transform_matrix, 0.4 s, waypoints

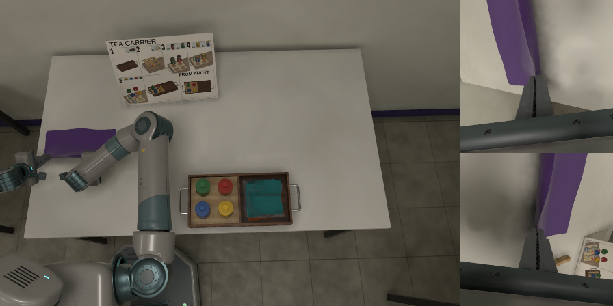R 565 3 39, 57 -7 -82, 81 -10 57, 2. L 595 244 39, 57 -7 -82, -81 9 -57, 2. Base. Camera 60 -456 1417, 32 -4 -95, -12 -99 0
right matrix: 0.121 0.813 0.569 0.565 0.993 -0.097 -0.072 0.003 -0.003 0.574 -0.819 0.039; gripper: 0.002
left matrix: -0.117 -0.813 0.571 0.595 -0.993 0.094 -0.069 0.244 0.002 -0.575 -0.818 0.039; gripper: 0.002
base: 0.000 0.000 0.000

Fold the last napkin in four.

right matrix: 0.120 0.763 0.635 0.548 0.993 -0.089 -0.081 0.005 -0.005 0.640 -0.768 0.021; gripper: 0.000
left matrix: -0.116 -0.763 0.636 0.577 -0.993 0.087 -0.077 0.246 0.004 -0.641 -0.768 0.020; gripper: 0.000
